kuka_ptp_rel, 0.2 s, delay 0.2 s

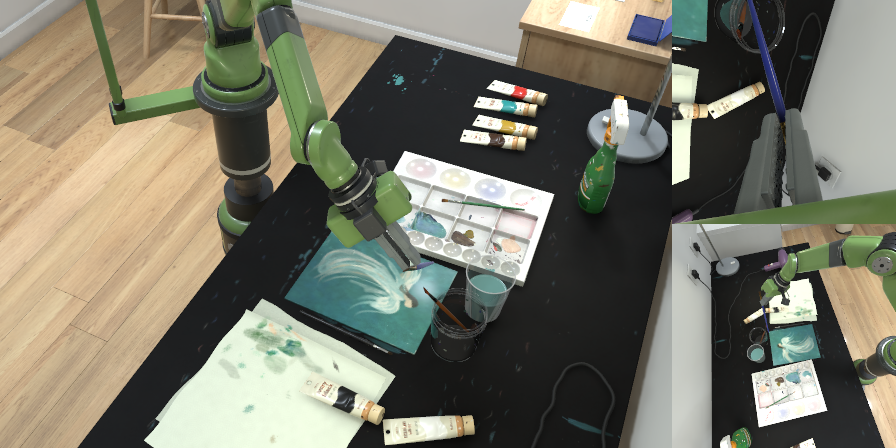R joints -1 42 81 39 43 -29, 586 124 250, 44 47 -76, 15 80 58, 6. Camera 1172 -201 1052, -64 22 -73, 33 94 0

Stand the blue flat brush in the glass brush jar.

PTP_REL {A1 -2.62, A2 0.84, A3 -3.52, A4 -4.53, A5 0.33, A6 -1.42}
GRIP(0.0)
